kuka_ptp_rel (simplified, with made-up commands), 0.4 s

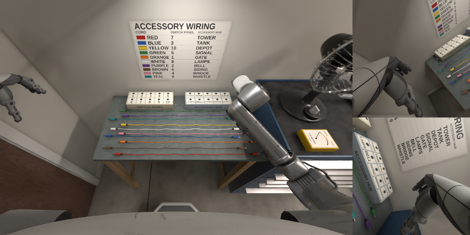R joints 17 32 -27 114 -10 -73 12, 653 -315 182, 37 -50 -78, 92 34 21, 72, tips 9 -10 133, 16 110 135, 6 47 81, -10 43 71. L joints -13 71 23 135 64 -79 33, 459 494 317, 0 0 -100, -100 0 0, 104, tips 9 10 133, 25 -112 135, 7 -113 135, -11 -113 131. Torso joints 855. Base. Head 0 54. Camera 127 2 703, 58 0 -81, 0 -100 0

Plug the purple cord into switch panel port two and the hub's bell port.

R: PTP_REL {A1 -3.45, A2 -5.97, A3 10.63, A4 1.63, A5 11.40, A6 -13.44, A7 5.29}
R: GRIP(72.4)
L: PTP_REL {A1 0.06, A2 0.03, A3 -0.08, A4 -0.04, A5 -0.01, A6 0.01, A7 0.01}
